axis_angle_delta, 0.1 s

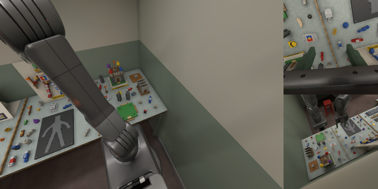R 509 194 290, 3 0 -100, 20 98 0, 70. Base. Camera -99 -29 744, 58 -25 -77, -39 -92 0

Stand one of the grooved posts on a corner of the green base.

position: 4.7 -2.7 -2.7; rotation: -0.05 -0.18 -0.98 8.2; gripper: 5.0
base: 0.0 0.0 0.0
